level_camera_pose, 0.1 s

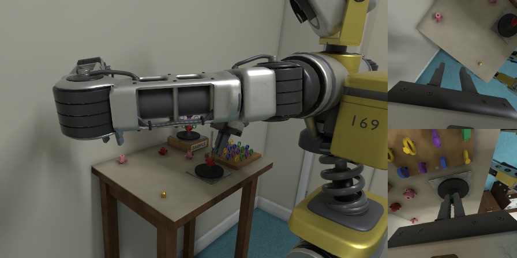R 107 381 912, -29 90 -32, 74 0 -67, 9. L -216 281 727, 10 94 33, 95 0 -30, 36. Base. Camera 454, 2 31 95, 100 -5 0
R527595478471590468574500433009 L446570432510594533595500470036 B500500500

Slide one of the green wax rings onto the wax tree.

R527596478471590468574500433008
